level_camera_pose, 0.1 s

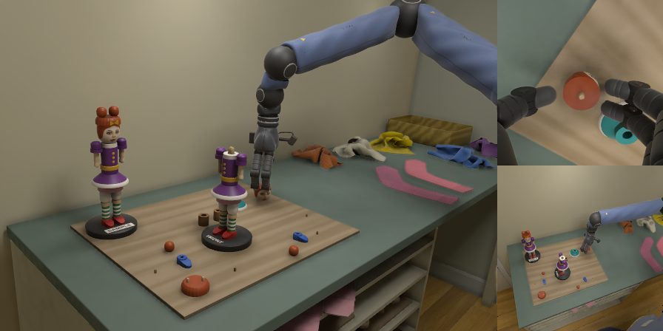R 69 433 1216, 0 100 0, -19 0 -98, 55, tips 0 -40 165, 15 38 166, -15 38 165. Camera 488, 2 30 95, 100 -6 0
R517608554500600500481500402055t500500500i500500500m500500500

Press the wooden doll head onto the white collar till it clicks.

R517609554500600500481500402049t500505498i500498500m500497500
